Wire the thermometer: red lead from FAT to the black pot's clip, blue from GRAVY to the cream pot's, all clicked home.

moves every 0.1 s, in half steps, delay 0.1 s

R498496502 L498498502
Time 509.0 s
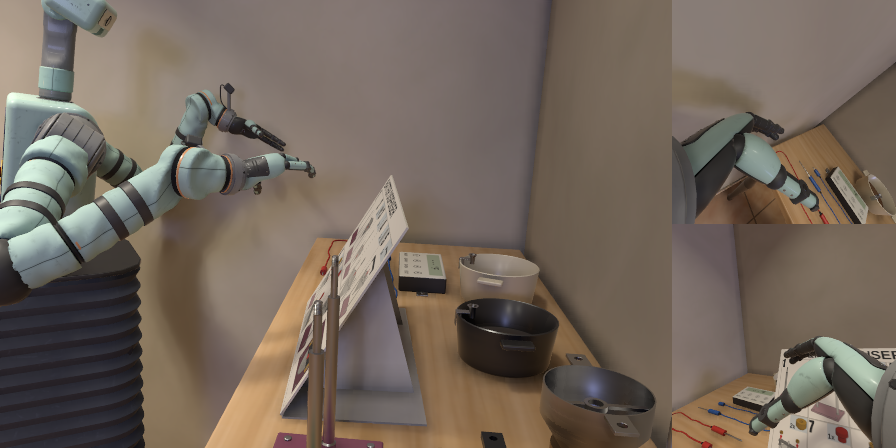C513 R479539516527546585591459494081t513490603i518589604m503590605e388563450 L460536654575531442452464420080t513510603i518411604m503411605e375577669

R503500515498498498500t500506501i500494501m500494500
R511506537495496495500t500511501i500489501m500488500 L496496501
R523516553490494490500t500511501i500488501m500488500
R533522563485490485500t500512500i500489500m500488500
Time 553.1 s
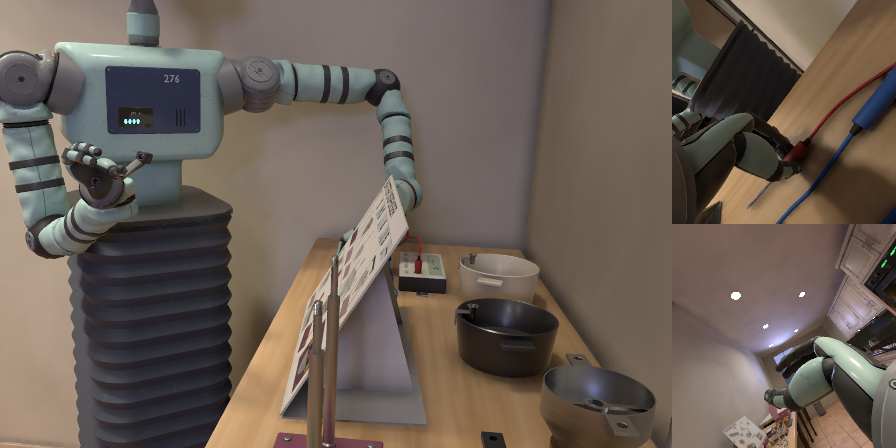C513 R425525454568486428433448447026t513520604i518559606m504559605e364575543 L514601589496599490599503489012t512474605i518450606m503450606e527500629

Lt502480493i499512495m500505497
Lt502481493
hold
hold
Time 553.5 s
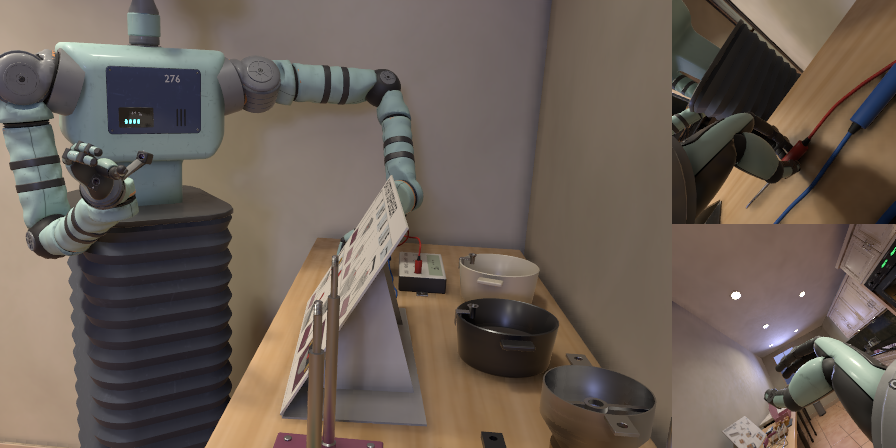C513 R425525454568486428433448447026t513520604i518559606m504559605e364575543 L514601589496599490599503489010t512473604i517451605m503450604e527500629

hold
hold
L498480502499498504500
L498458502501492506500
L500440500502484513500
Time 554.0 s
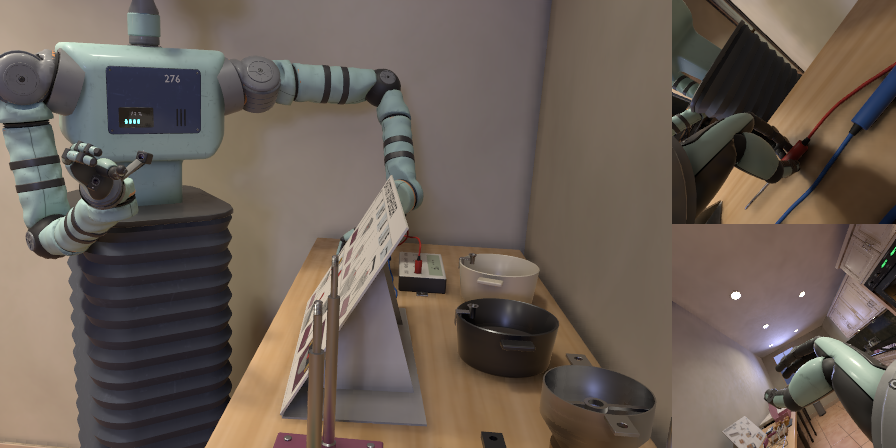C513 R425525454568487428433448447026t513520604i518559606m504559605e364575543 L514598589494599490599505490010t512473604i517451605m503450605e527497630

L502430500501478518500
L506428501500474522500
L510430500501472525500
L516432499503472525500
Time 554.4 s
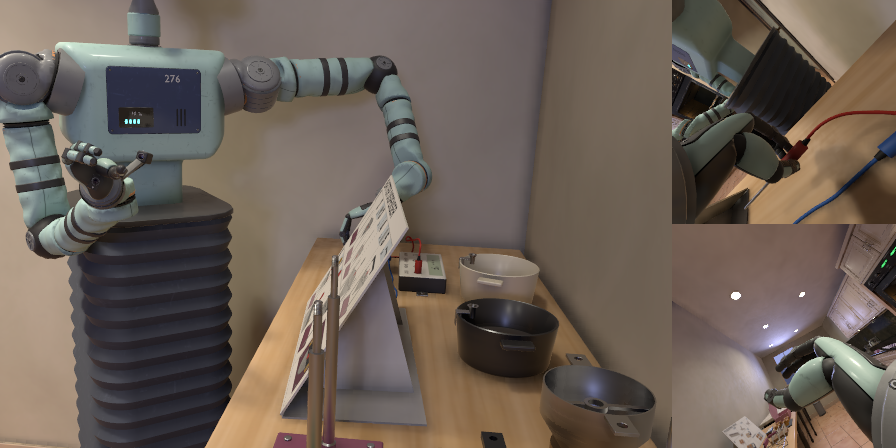C513 R425525454568486428433448447026t513520604i518559606m504559605e364575543 L515584589483598489598518508010t512472604i517451605m503450605e524490635

L521434496501472525500
L528440493501472527500
L532444492501472527500
L535450486501472527500
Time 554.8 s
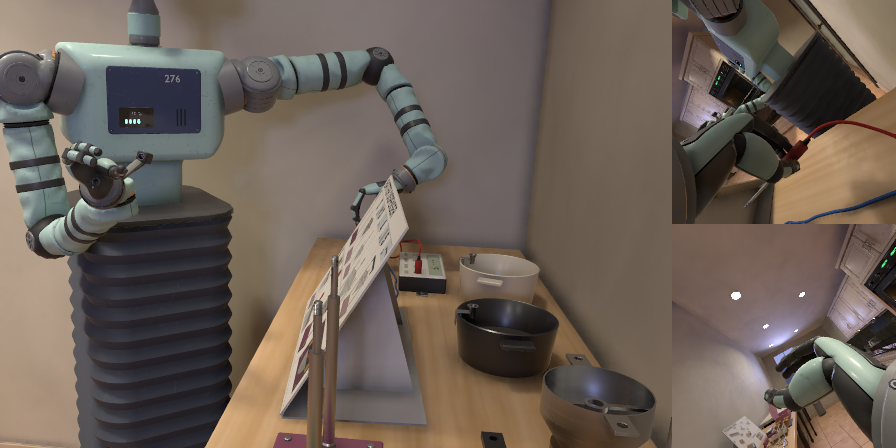C513 R425525454568486428433448447026t513520604i518559606m504559605e364575543 L520570588467593485589536528009t512472604i517451605m503450605e523487636

L538454483503474527500
L540456481503474527500
L541460477501474527500
L540464473501474527500
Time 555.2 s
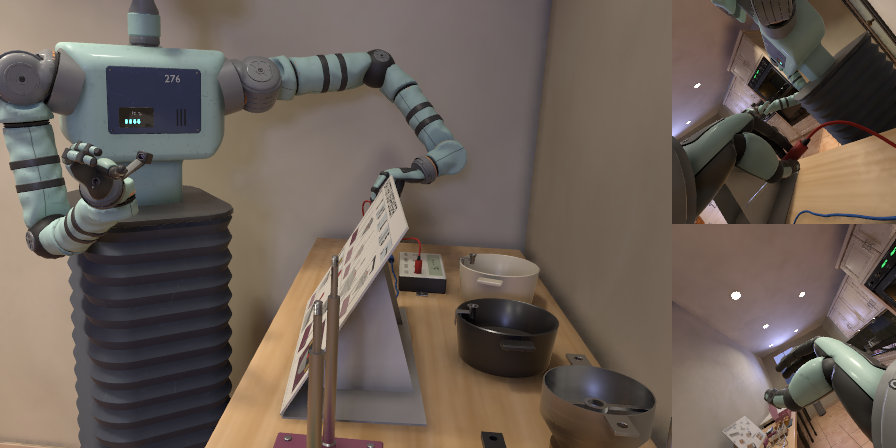C513 R425525454568486428433448447026t513520604i518559606m504559605e364575543 L529561584453585479573552545009t512472604i517451605m503450605e525490634

L538466471503474527500
L537468468503476527500e511520472
L535468464503476527500e511520474
L534472462503476527500e508526477
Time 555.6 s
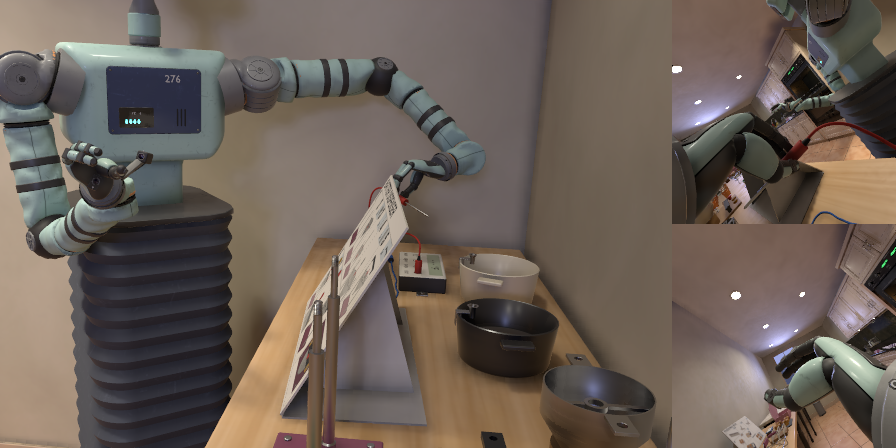C513 R425525454568487428433448447026t513520604i518559606m504559605e364576543 L538553577441575470551564558009t512472604i517451605m503450605e527494629

L532474461503476529500
L532476459503476529500
L531476457505474529500
L527480452505476529500
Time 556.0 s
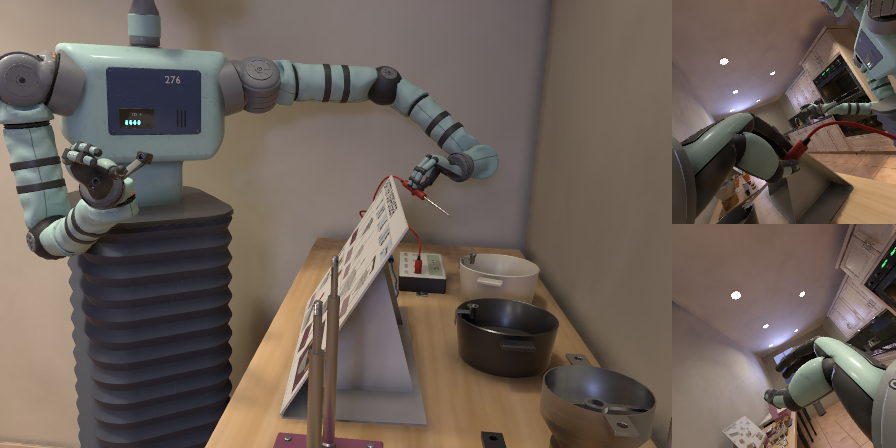C513 R425525454568487428433448447026t513520604i518559606m504559605e364576543 L546547566431560459521571568009t512472604i517451605m503450605e529500624

L525482452505476527500
L524482450505476527500
L522484447505476529500
L520486447505476529500
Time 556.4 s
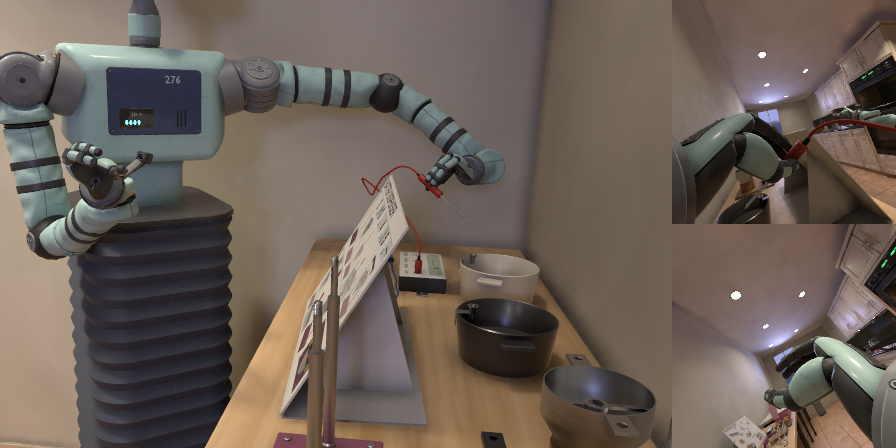C513 R425525454568486428433448447026t513520604i518559606m504559605e364576543 L552544556427548451498570571009t512472604i517451605m503450605e530503619

L519488444505476529500
L517490442507478530500
L515492442509478530500
L513494441509476528500
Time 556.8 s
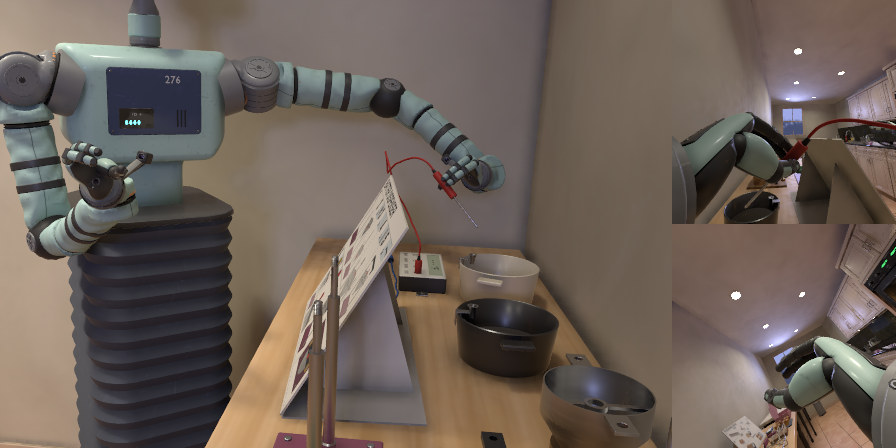C513 R425525454568486428433448447026t513520604i518559606m504559605e364576543 L556542543427534441471563572009t512472604i517451605m503450605e530505615

L512494439509476528500e504496480
L510496437509478530500
L506498434509478530500
L505500432511478529500
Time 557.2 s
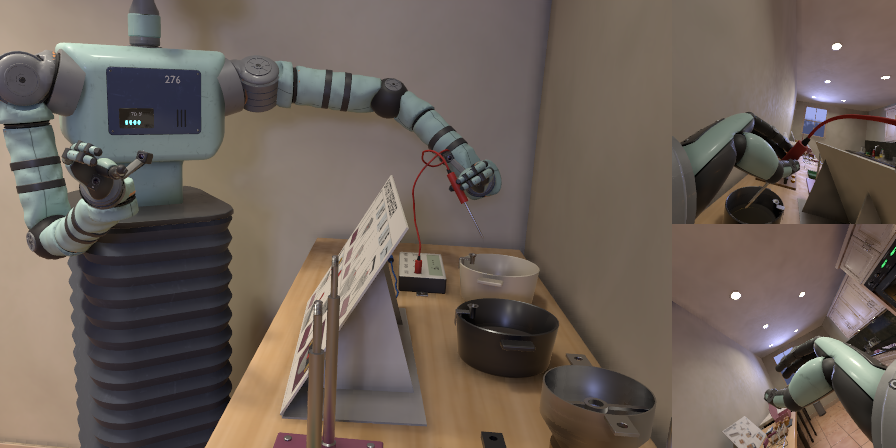C513 R425525454568486428433448447026t513520604i518559606m504559605e364576544 L560541530431522431447549569009t512472604i517451605m503450605e531505611

L505502432511478529500
L503504429513478529500t502483494i500513495
L500506427513478529500
L496508424513478527500
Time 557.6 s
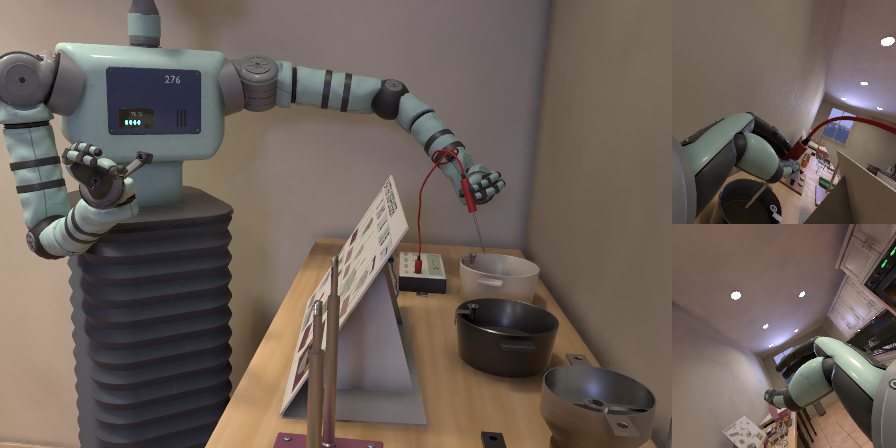C513 R425525454568486428433448447026t513520604i518559606m504559605e364576544 L562542514438513423428529563009t512472604i517451605m503450605e531506605

L494512424515478527500
L492514423515480527500
L492518425516480525500
L491520431513484519500
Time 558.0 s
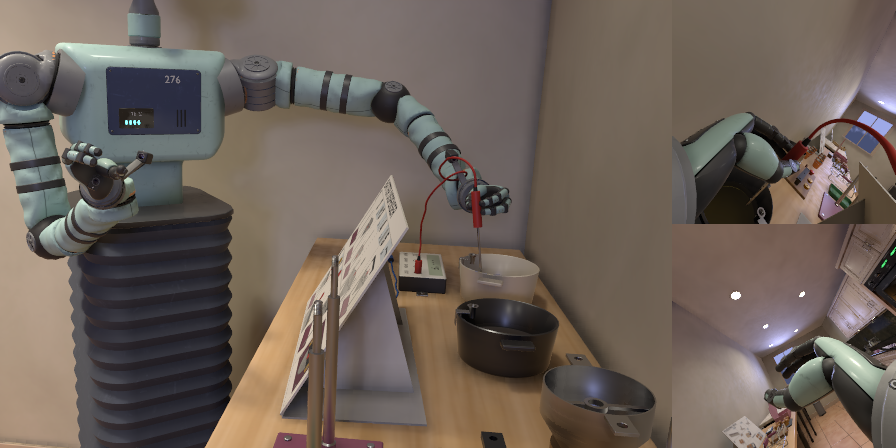C513 R425525454568486428433448447026t513520604i518559606m504559605e364576544 L561545497448509415416507553010t512472604i517451605m503450605e530508597

L490520443510488514500
L491522460507492507500
L493520474504496503500
L494510487
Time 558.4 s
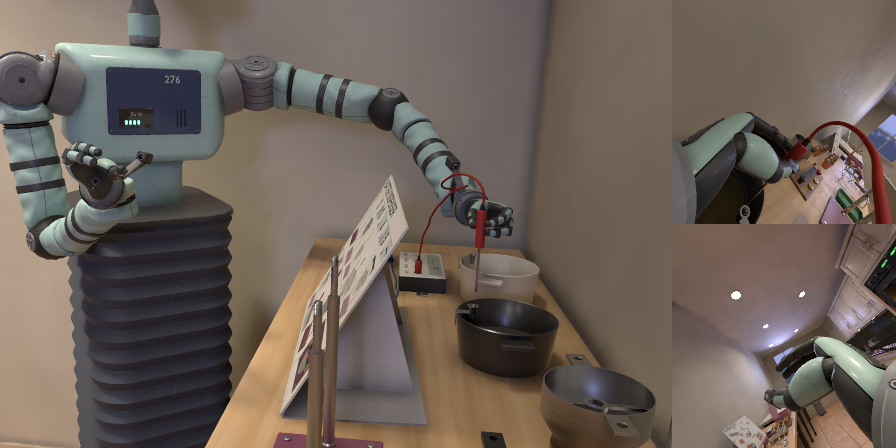C513 R425525454568487428433448447026t513520604i518559606m504559605e364576544 L561551486453510412412496547010t512472604i517451605m503450605e528512589

hold
hold
hold
L494502501e500498492
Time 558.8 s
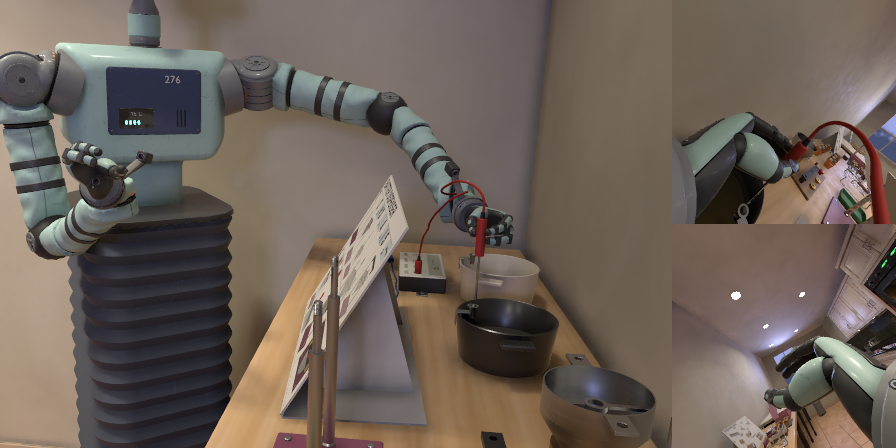C513 R425525454568486428433448447026t513520604i518559606m504559605e364576544 L560552485453510412412496546010t512472604i517451605m503450605e528512589

L491510502
L494514501
L496518501
L496520501
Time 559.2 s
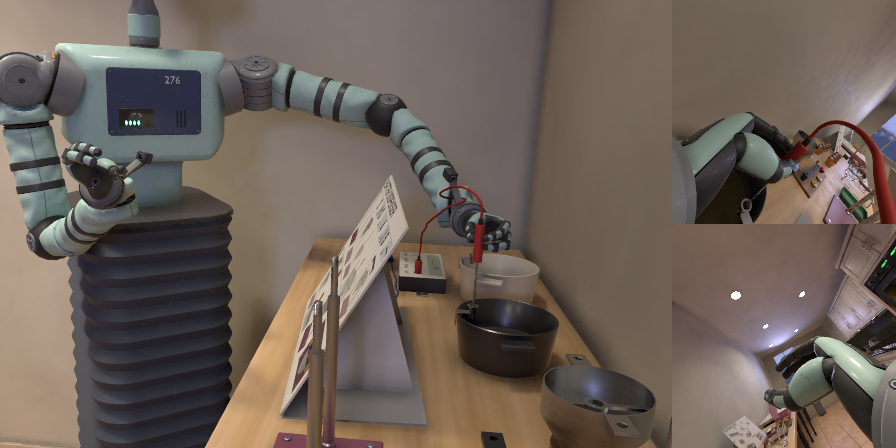C513 R425525454568486428433448447026t513520604i518559606m504559605e364576544 L560556485453510412412496546010t512472604i517451605m503450605e528514587

L496522501
L496522501
L496520501
L496518501
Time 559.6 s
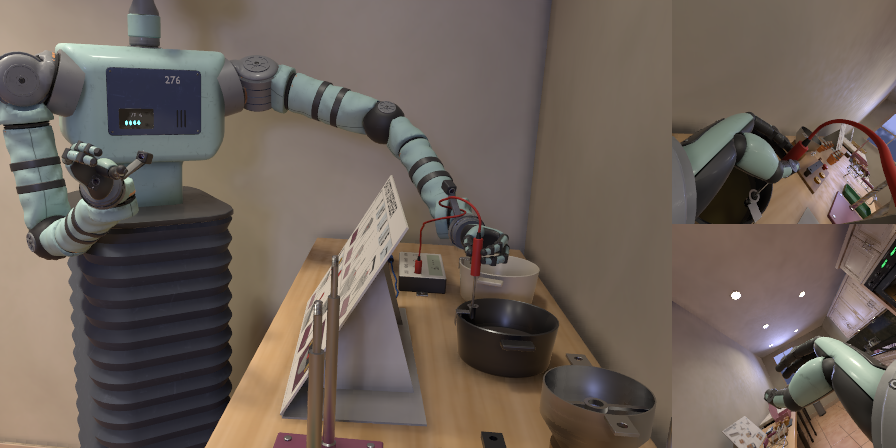C513 R425525454568486428433448447026t513520604i518559606m504559605e364576544 L560561485453510412412496547010t512472604i517451605m503450605e526518585

L496514499
L498510502
hold
hold
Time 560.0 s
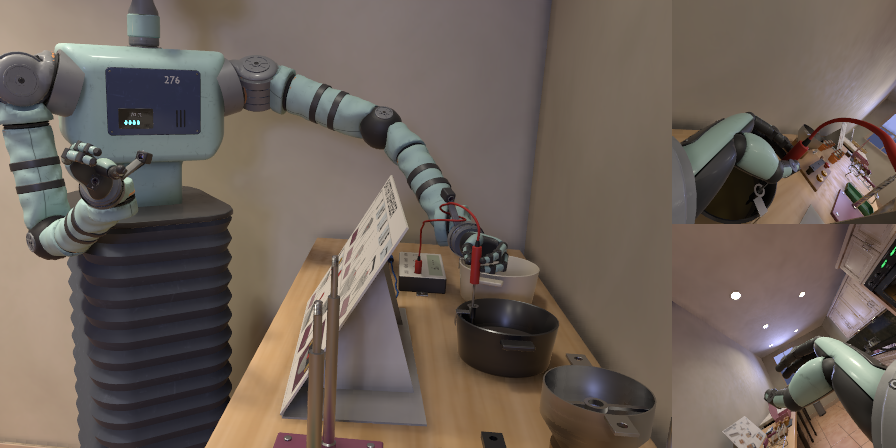C513 R425525454568486428433448447026t513520604i518559606m504559605e364576544 L560564485453510412412496546010t512472604i517451605m503449605e525520584

hold
L496500501t503480492i499515494m501507498
L496502499t504474489i499518492m501509497
L496508499t504473488i499519491
L498514502i499520491m500510496
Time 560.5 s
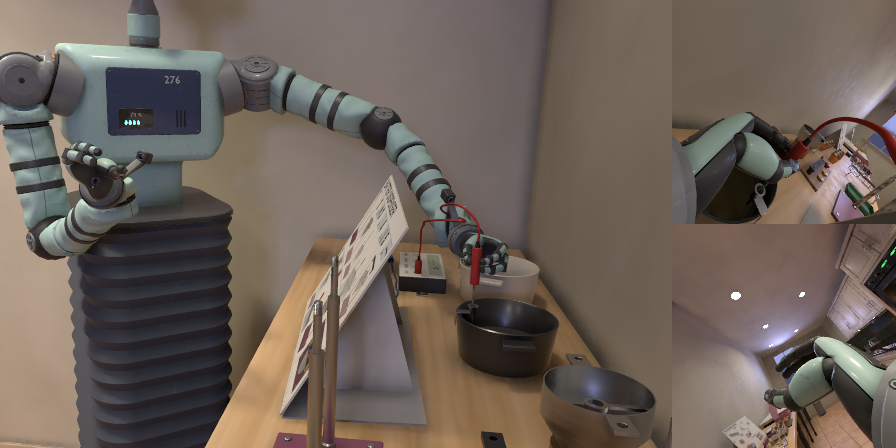C513 R425525454568486428433448447026t513520604i518559606m504559605e364576544 L559564484453510412412496546009t513472604i518451605m504450605e525521583

L498522502502500500500
L496528499
L498530500
L498528500
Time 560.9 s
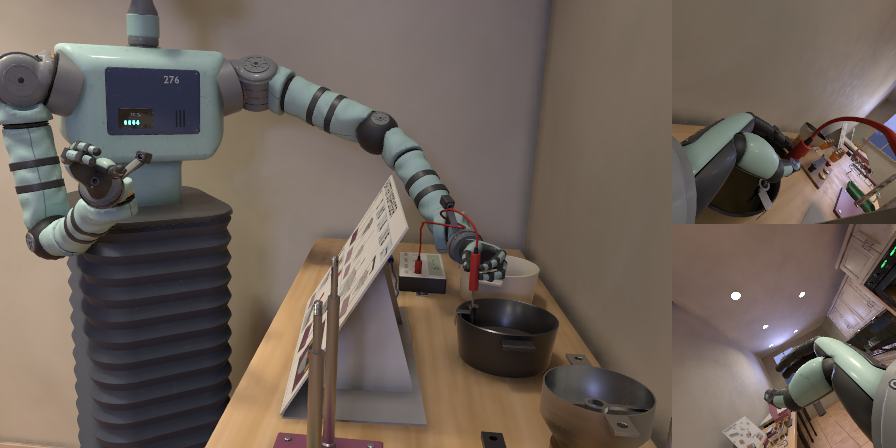C513 R425525454568486428433448447026t513520604i518559606m504559605e364576543 L560568485453510412412496547009t514473604i519452605m504450605e523524581

L498524502
L496520501
L496514501
L496510501
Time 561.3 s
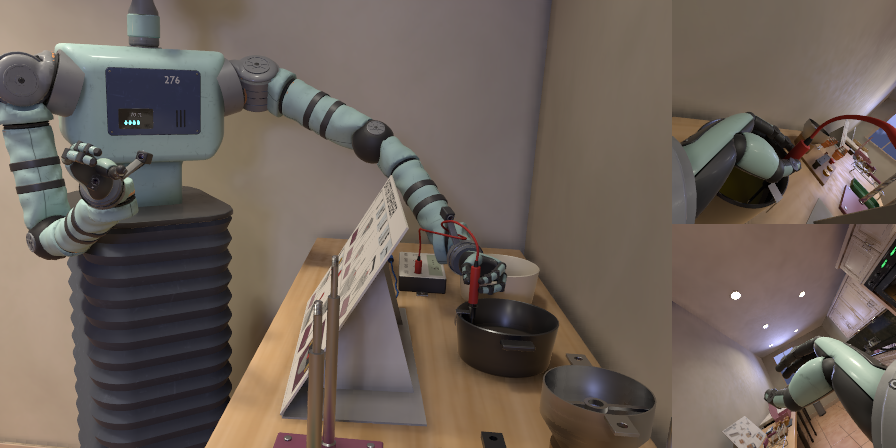C513 R425525454568486428433448447026t513520604i518559606m504559605e364576544 L560573485453510412412496547009t514473604i519452605m504450605e520528578

hold
hold
L496500501
L496496501
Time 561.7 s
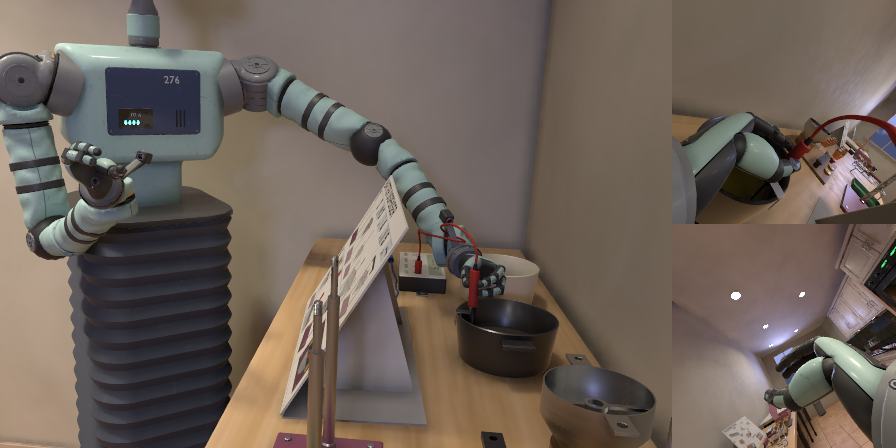C513 R425525454568486428433448447026t513520604i518559606m504559605e364576544 L560573485453510412411496546009t514472604i519452605m504450605e520528578

hold
L498496502
hold
hold
Lt502478491i498515493m500507496
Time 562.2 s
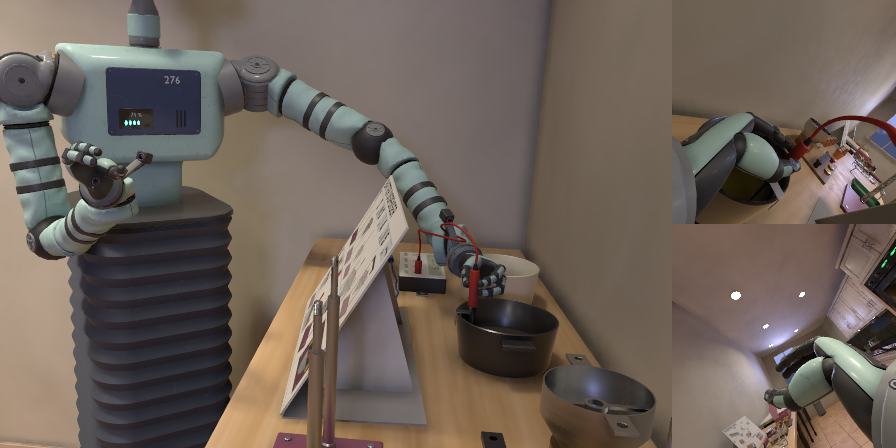C513 R425525454568486428433448447026t513520604i518559606m504559605e364576544 L560573485453510412412496546009t513473604i519452605m504450605e521528579

L498496502t500492498i499505498m500503499
L502494509t500501500i500499500m500499500
L509494518t500501500m500499500
L514494525t500501500i500499500m500498500
L515492529502500500500t500502500i500498500m500497500
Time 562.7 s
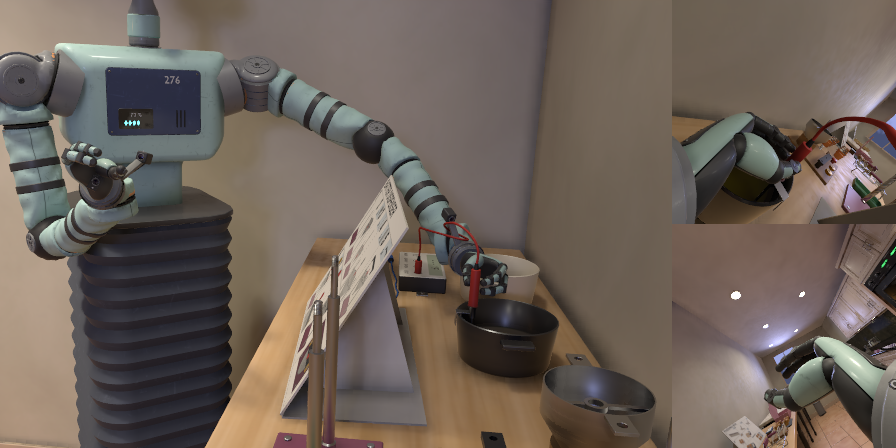C513 R425525454568486428433448447026t513520604i518559606m504559605e364576544 L562573488453511412412496546012t513474604i518450606m503449605e522527581

L516492532512496500500t500507500i500492500m500493500
L518492534523492498500t500506500i500492500
L520490536527492497500
L521490539527492497500t500501500i499497500
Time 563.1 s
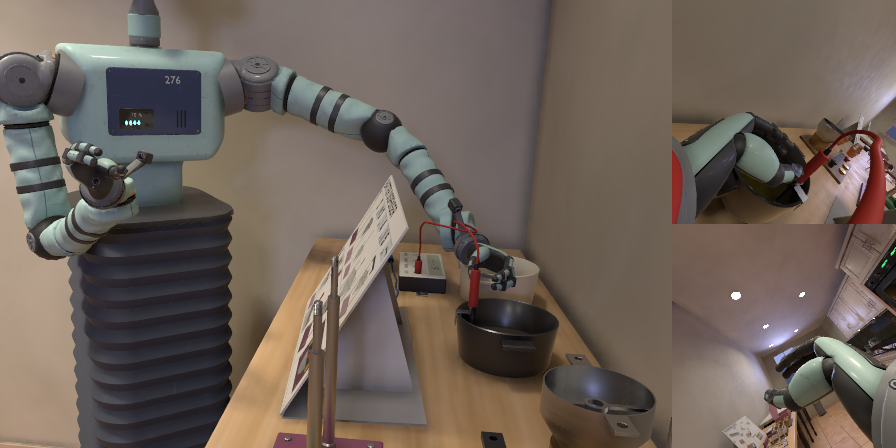C513 R425525454568486428433448447026t513520604i518559606m504559605e364576544 L567573495458523412409490541025t513480604i518442606m503442605e527519589

L525494539527492497500
L525494539527492497500
L526492537525492497500
L524494535521494496500
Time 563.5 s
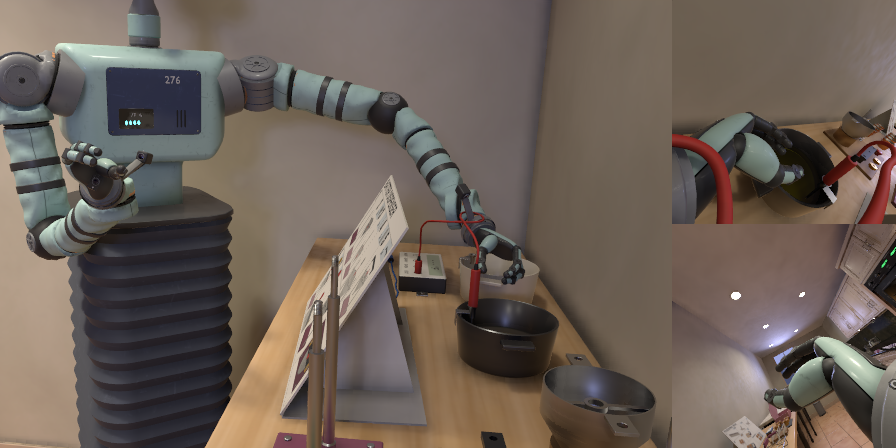C513 R425525454568486428433448447026t513520604i518559606m504559605e364576544 L573573503464541416407485532026t513480604i518441606m503442605e530510594

L519496530517496497500
L512496523513496498500
L504496511
hold
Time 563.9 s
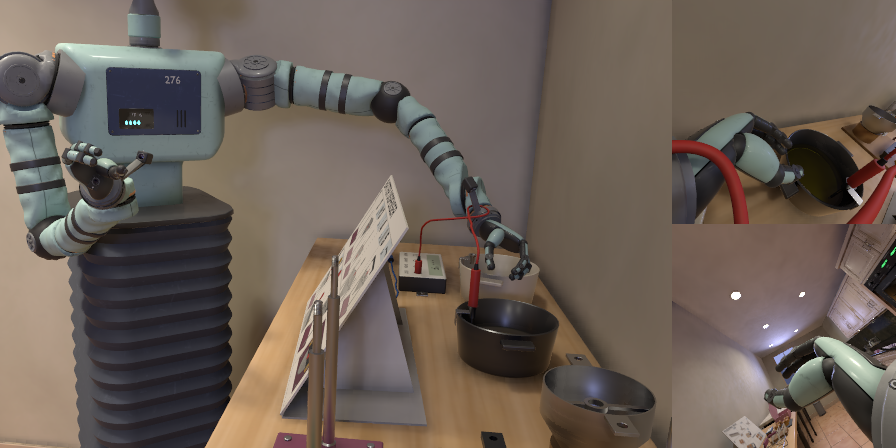C513 R425525454568486428433448447026t513520604i518559606m504559605e364576544 L577573508467549419406483528026t513480604i518441606m503442605e530506596

L498496502
hold
hold
L498494498500498500500
L504490489499492504500
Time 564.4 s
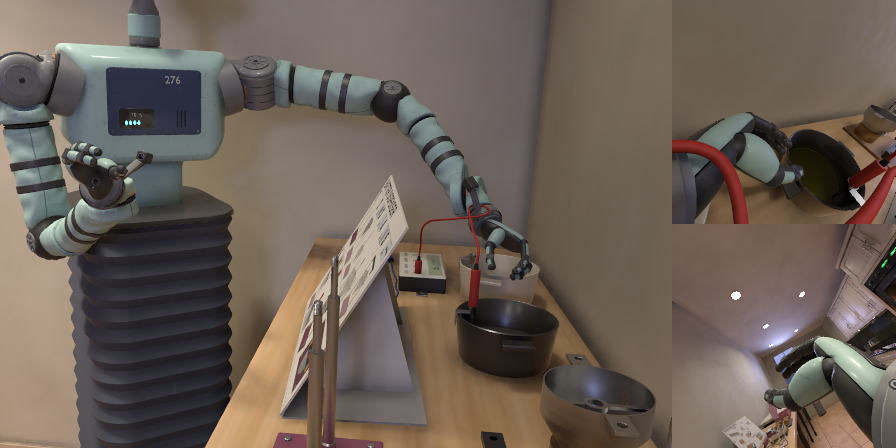C513 R425525454568486428433448447026t513520604i518559606m504559605e364576544 L577573508467549419405483528026t513480604i518441606m503442605e530506595

L510486478500484508500
L516482468500476510500
L520480461499466516500
L522478457498458524500
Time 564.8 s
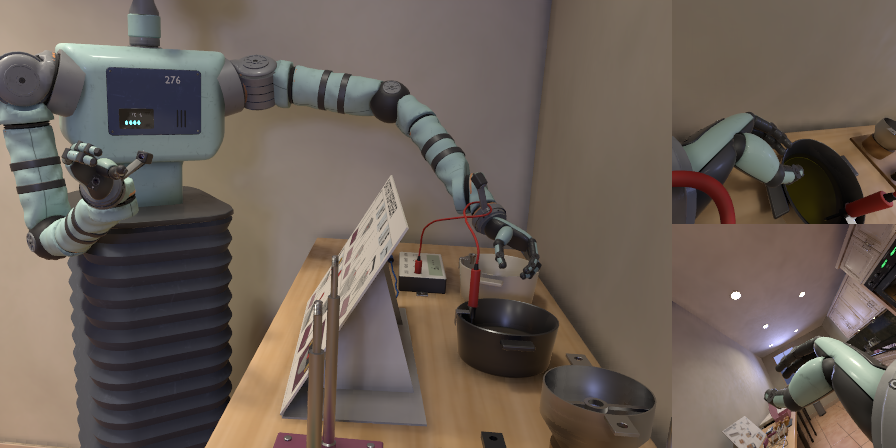C513 R425525454568486428433448447026t513520604i518559606m504559605e364576544 L582569500480546413404472507026t513480604i518441606m503442605e530507591

L518480457498454532500
L509486461500450543500
L502498478516460532500e488512457
L504514509548484503500e489516463
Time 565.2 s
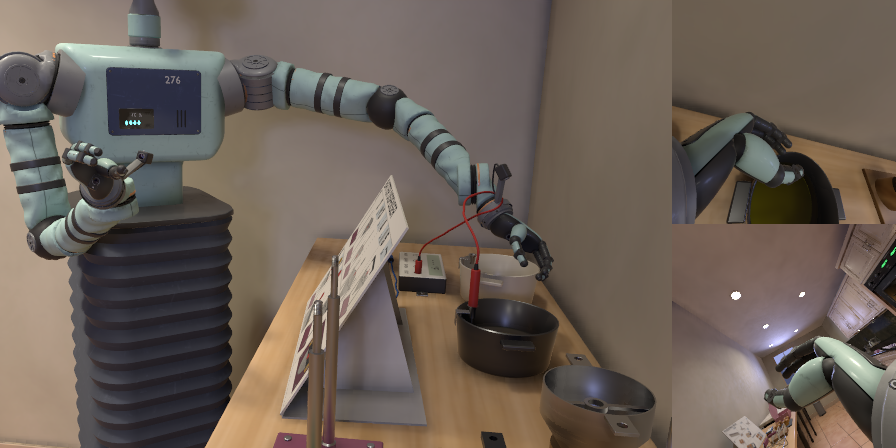C513 R425525454568486428433448447026t513520604i518559606m504559605e364576544 L585568494495546412415451479026t513480604i518441606m503442605e527510584

L510524543574502485500e488512467
L509522563584510485500e488510467
L502514574589514490500e484510464
L496506585590516497500e487510463
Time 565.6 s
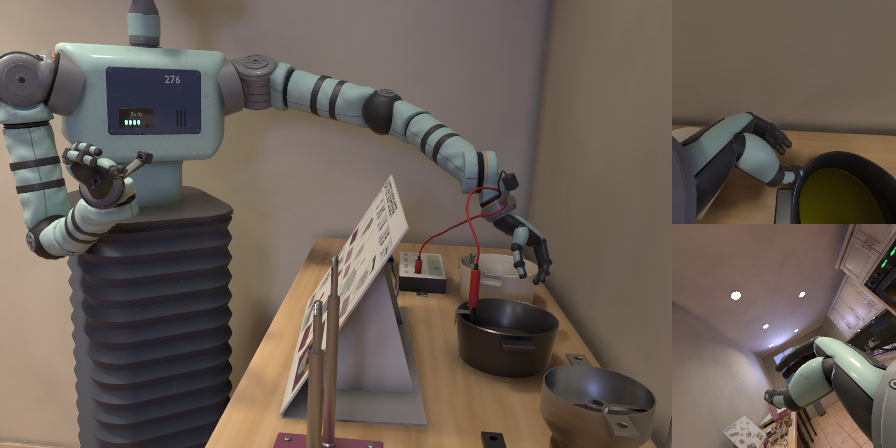C513 R425525454568486428433448447026t513520604i518559606m504559605e364576544 L588575507497588453410477463026t513480604i518441606m503442605e525512578

L489496592589516505500e484510464
L482484594588516510500e484510464
L476474593585516516500e484510466
L473466589579516521500e484510466
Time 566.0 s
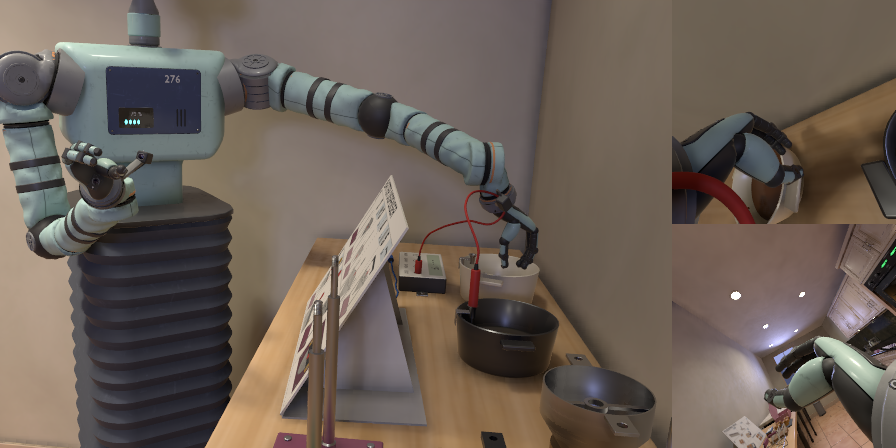C513 R425525454568486428433448447026t513520604i518559606m504559605e364576544 L585573529489598515406494465026t513480604i518441606m503442605e523513573

L471462580574514526500e482508466
L473458570566512527500e482506468
L475456556556512525500e487508473
L477458545548510523500
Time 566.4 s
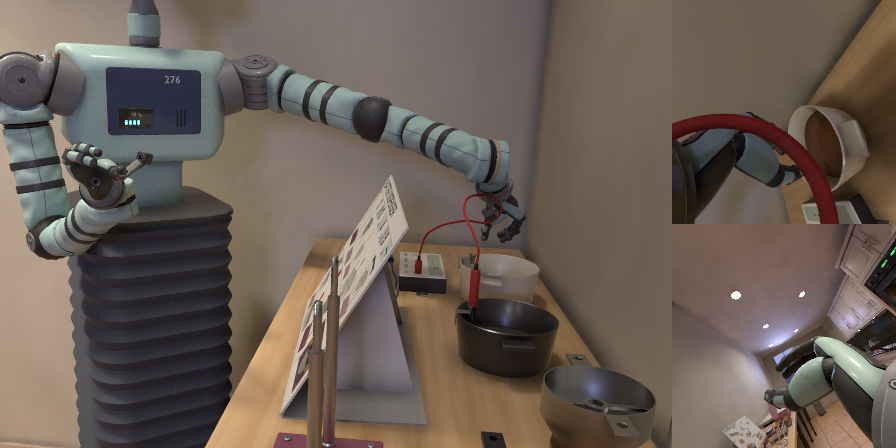C513 R425525454568486428433448447026t513520604i518559606m504559605e364576544 L580565545475576560404491472026t513480604i518441606m503442605e520515569

L481466537539506520500
L483474525528504513500
L489482516517504509500
hold
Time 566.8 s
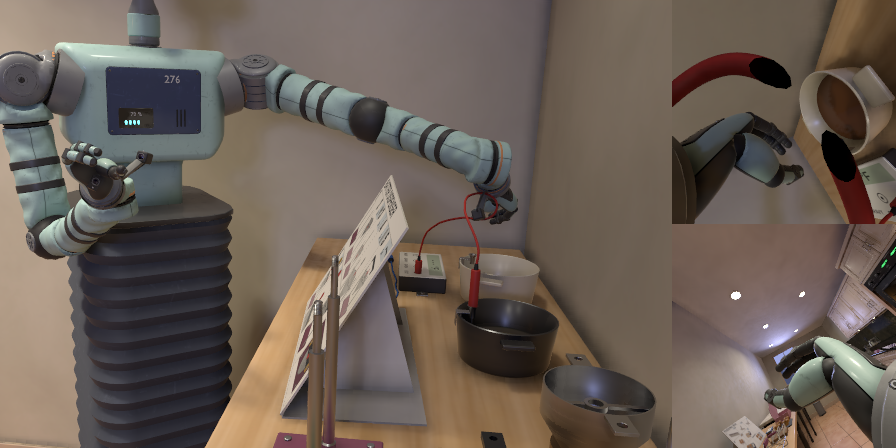C513 R425525454568486428433448447026t513520604i518559606m504559605e364576544 L577559551471559575405486473026t513480604i518441606m503442605e519515566

hold
hold
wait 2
L493494503
hold
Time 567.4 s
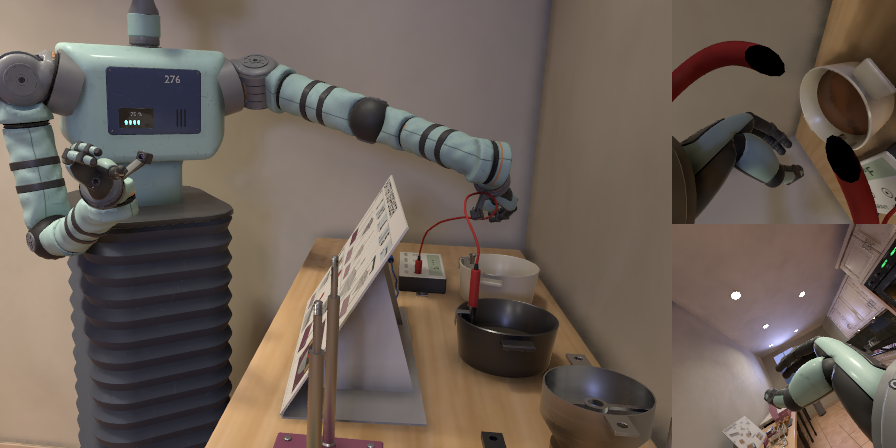C513 R425525454568486428433448447026t513520604i518559606m504559605e364576544 L577559551470558576405486474026t513480604i518441606m503442605e519515566

hold
hold
L495492515
L496488530
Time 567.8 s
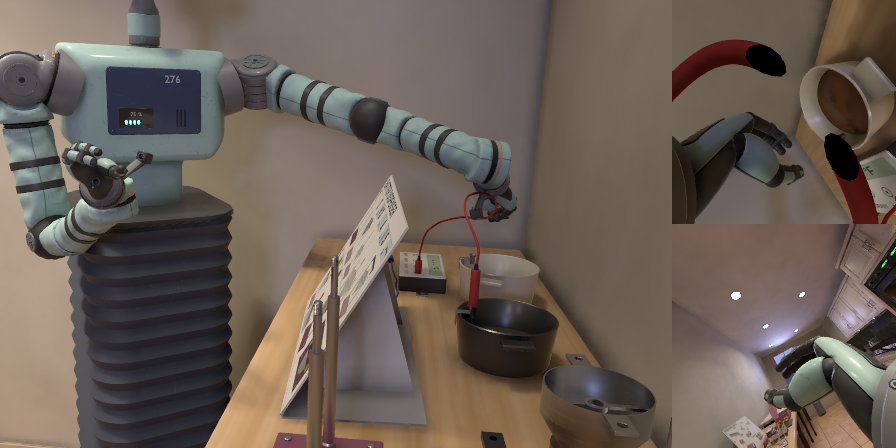C513 R425525454568486428433448447026t513520604i518559606m504559605e364576544 L577559551470558576405486474026t513480604i518441606m503442605e520515569

L501484539
L502482543
L500480545e523488553
L499480547e523478553
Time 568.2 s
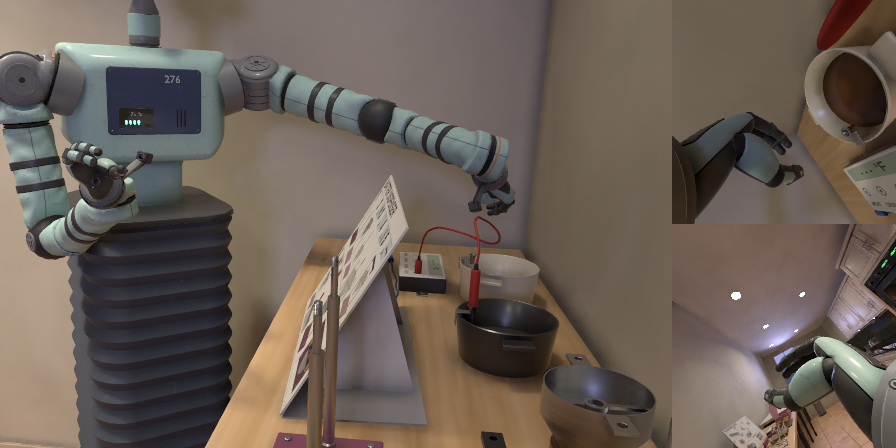C513 R425525454568486428433448447026t513520604i518559606m504559605e364576544 L578556560471558576404486474026t513480604i518441606m503442605e526515582

L499482547e519474548
L498482542e517472540
L499484536e509472536
L500486531e507476526
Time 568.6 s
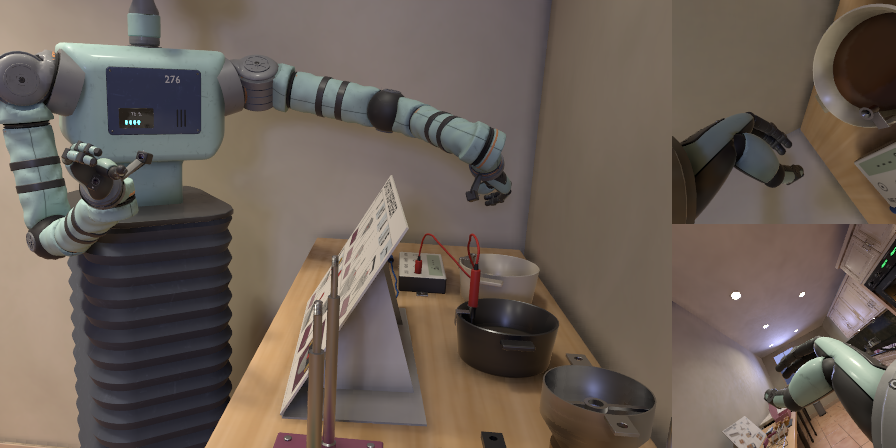C513 R425525454568486428433448447026t513520604i518559606m504559605e364576544 L578553569471558576404486474026t513480604i518441606m503442605e530508593

L499490518
L497494506
hold
hold
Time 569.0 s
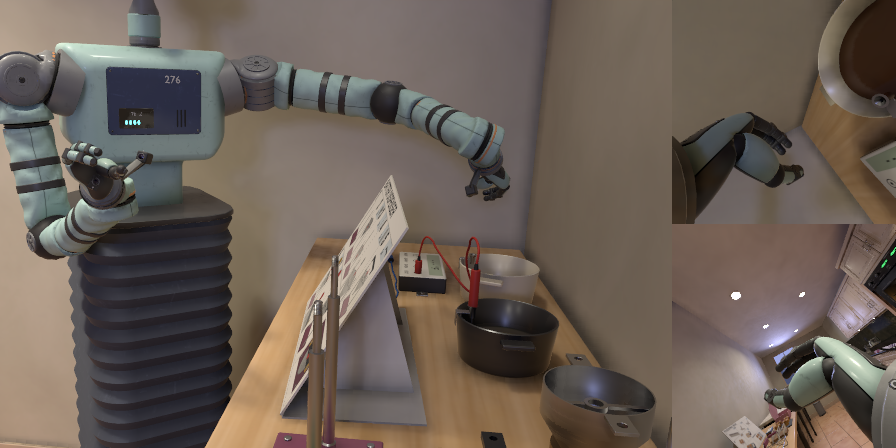C513 R425525454568486428433448447026t513520604i518559606m504559605e364576544 L579552573471558576405486474026t513480604i518441606m503442605e530507595

hold
hold
hold
hold
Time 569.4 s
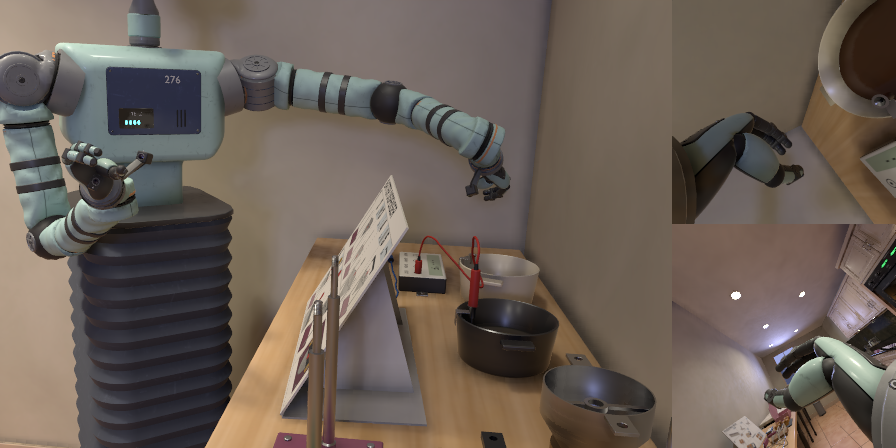C513 R425525454568486428433448447026t513520604i518559606m504559605e364576544 L579552572470558576405486474026t513480604i518441606m503442605e530507595

hold
hold
L494500497498502502500
L490508490495506507500
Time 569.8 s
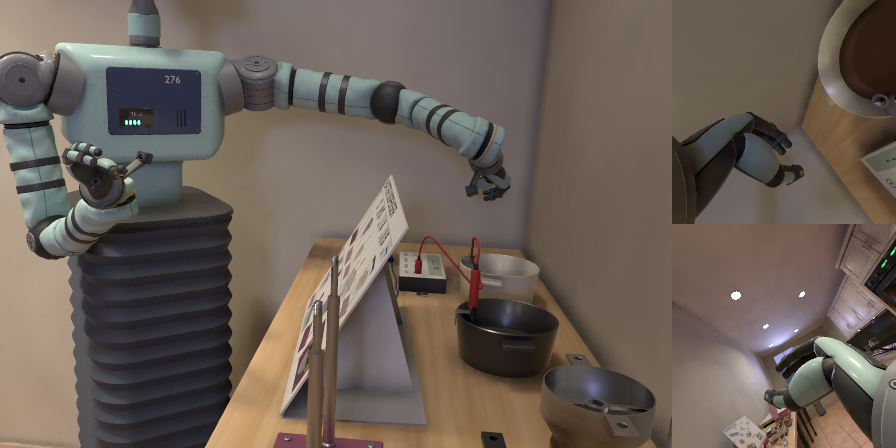C513 R425525454568486428433448447026t513520604i518559606m504559605e364576544 L579552572470558576405486474026t513480604i518441606m503442605e530507595

L485516483489514514500e499524506
L480524476482520519500e497536514
L481526474478524520500e494544521
L482524476476526522500e494544523
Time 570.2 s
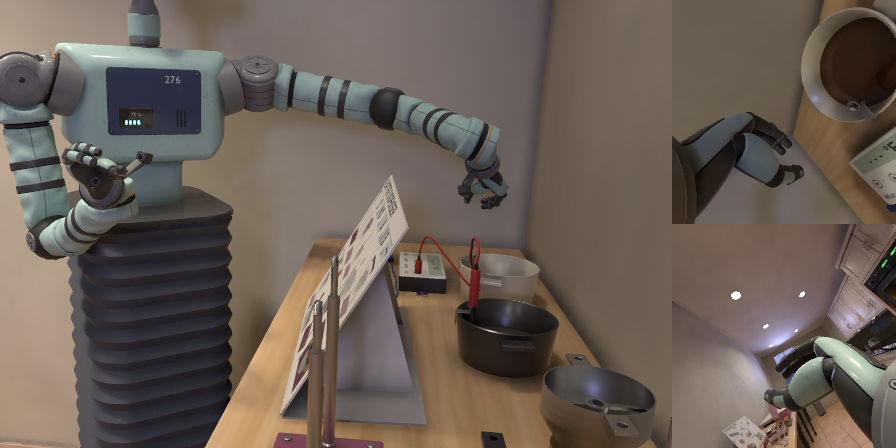C513 R425525454568486428433448447026t513520604i518559606m504559605e364576544 L576557568472563573405473487026t513480604i518441606m503442605e529513598

L487518485472526519500e492548531
L495508495471526515500e489552539
L504498509470524509500e486550542
L514492523473518503500e486544542
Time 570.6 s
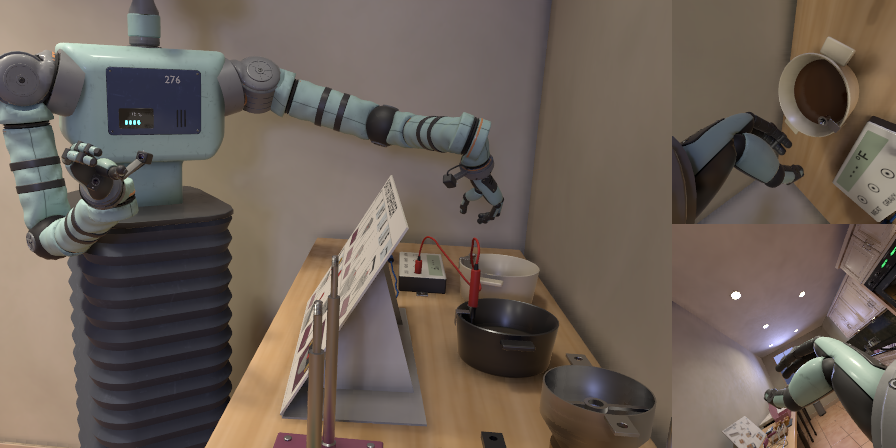C513 R425525454568486428433448447026t513520604i518559606m504559605e364576544 L575562565477574564409460514026t513480604i518441606m503442605e527524606

L518486532478514500500e484536540
L518484536482510497500e485532534
L516482534489506494500e489522526
L510486524493504495500e493514517
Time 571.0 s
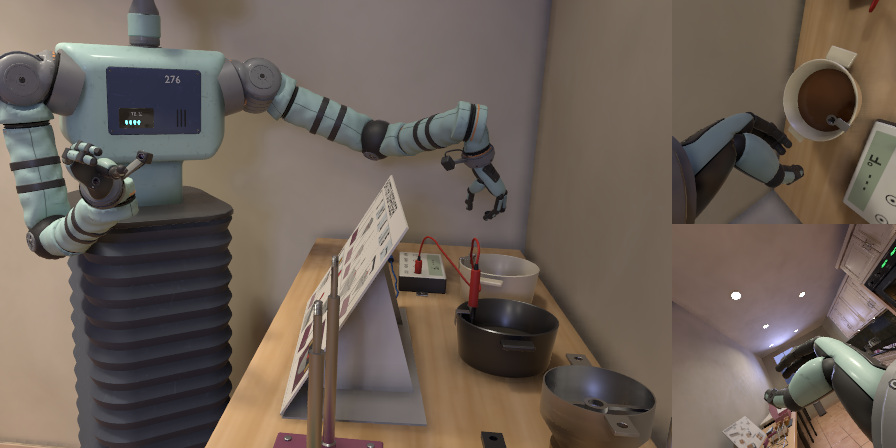C513 R425525454568486428433448447026t513520604i518559606m504559605e364576544 L580560571484584552411465529026t513480604i518441606m503442605e524531614

hold
L500496502
hold
L496496501
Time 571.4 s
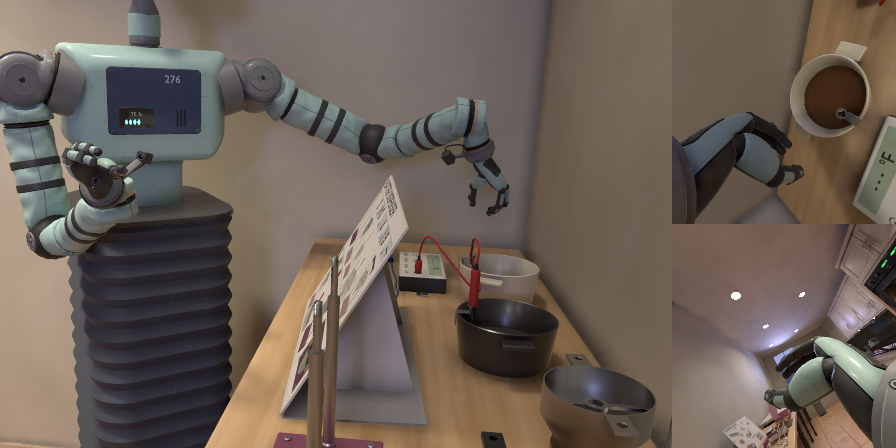C513 R425525454568486428433448447026t513520604i518559606m504559605e364576544 L581559573486585551411467531026t513480604i518441606m503442605e523532615

hold
B503496505
B509485516
B518473530
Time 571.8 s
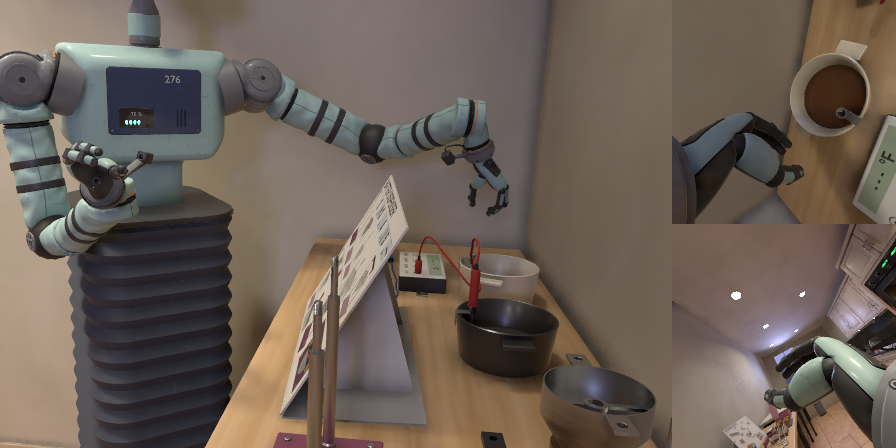C513 R427525454569486429434448446026t513520604i518559606m504559605e363576540 L581559575485585550410467530026t513480604i518441606m503442605e521532615

B525464541
B528459546
B527460545
B523466538
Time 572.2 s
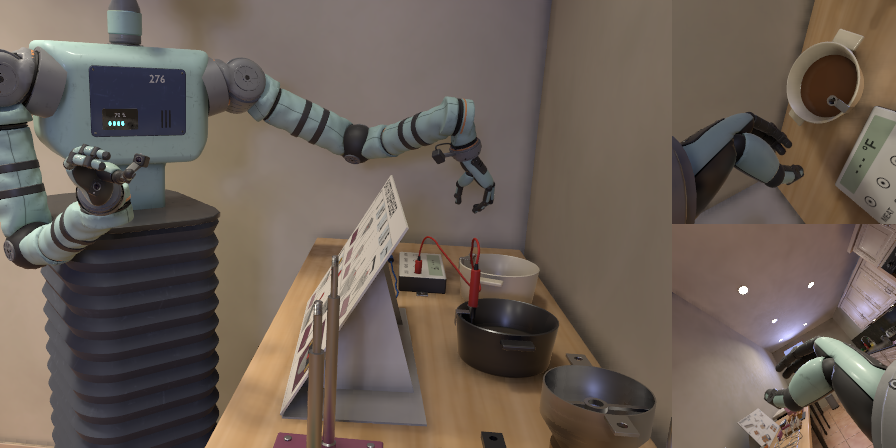C513 R433526438577486438441448438026t513520604i518559606m504559605e361576517 L571558578479585549407467518026t513480604i518441606m503442605e508532612

B515477525
B506491510
hold
hold
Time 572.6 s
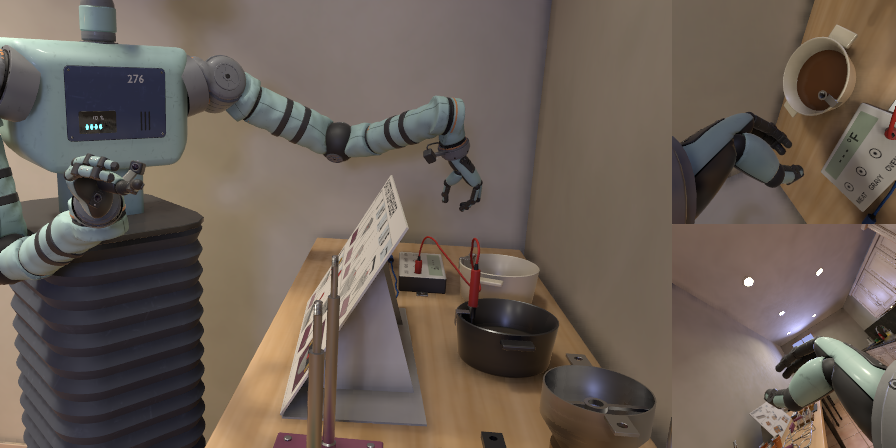C513 R439526432581487443445448434026t513520604i518559606m504559605e361576509 L568558580476585548406467512026t513480604i518441606m503442605e503532611

hold
hold
hold
hold
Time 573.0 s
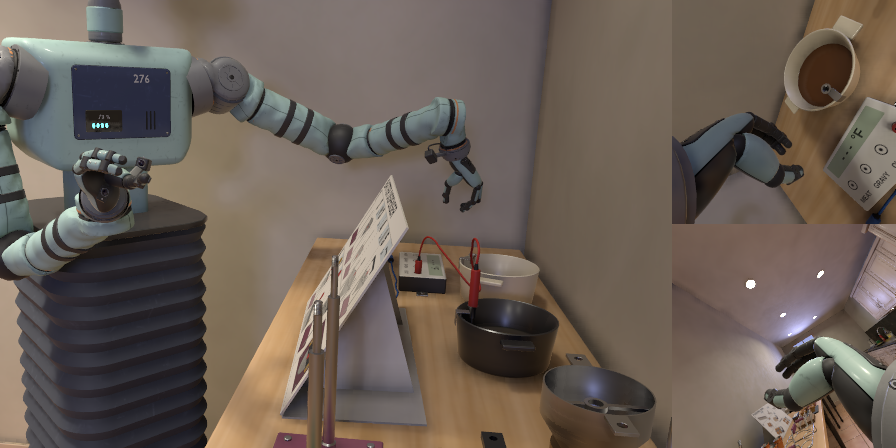C513 R439525433581486443445448435026t513520604i518559606m504559605e361576509 L568559581476585547407467513026t513480604i518441606m503442605e504532611

hold
hold
hold
L478498518495498493500t500498500i500502500m500501500
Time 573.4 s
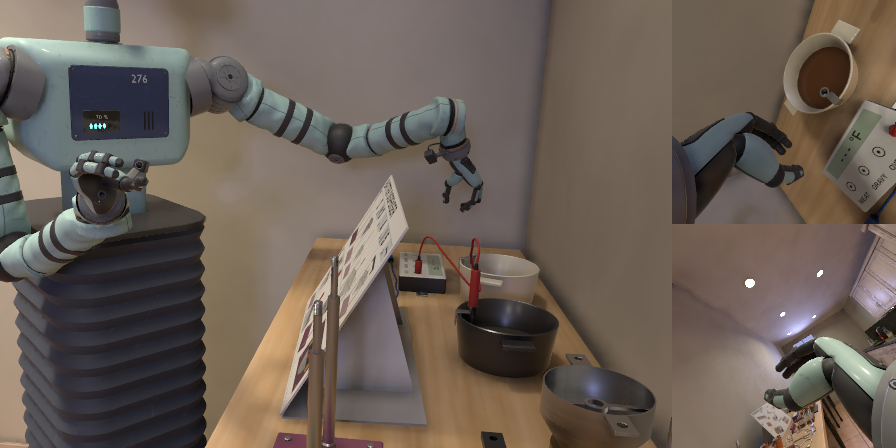C513 R439525433581486443445448435026t513520604i518559606m504559605e361576509 L568559581476585547407467513026t513480604i518441606m503442605e504532611

L458502537488498486500t500494499i500504499m500502499
L447510553484496479500t500499500i500501500m500501500
L440518560482496476500
L439524562481496474500i500499500e410536589
